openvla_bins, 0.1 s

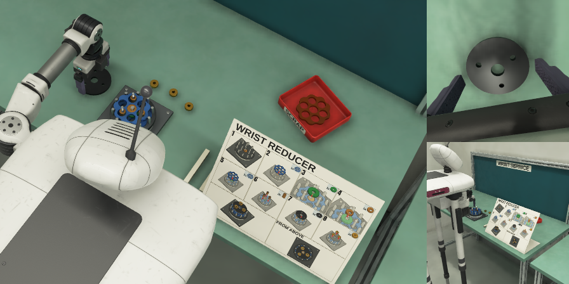R -352 -195 2086, -7 48 87, 50 -74 45, 110. Base. Camera 1791, 7 -47 -88

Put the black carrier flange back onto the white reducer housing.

128 129 131 128 128 128 255 128 128 128
